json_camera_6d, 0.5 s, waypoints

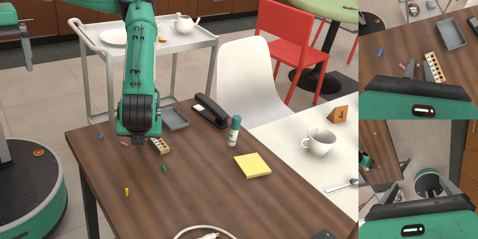R -362 -99 646, -9 81 58, -85 25 -47, 110. L -109 46 909, -9 30 95, 100 5 8, 21. Camera 1386, 8 -81 -58
{"right": {"position": [-0.362, -0.099, 0.646], "rotation": [0.523, 0.536, -0.662, -0.848, 0.248, -0.469], "gripper": 0.110}, "left": {"position": [-0.109, 0.046, 0.909], "rotation": [0.027, -0.952, 0.306, 0.996, 0.053, 0.078], "gripper": 0.021}}

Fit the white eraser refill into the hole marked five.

{"right": {"position": [-0.362, -0.099, 0.646], "rotation": [0.523, 0.536, -0.663, -0.848, 0.249, -0.468], "gripper": 0.110}, "left": {"position": [-0.109, 0.045, 0.909], "rotation": [0.023, -0.951, 0.309, 0.996, 0.048, 0.074], "gripper": 0.000}}
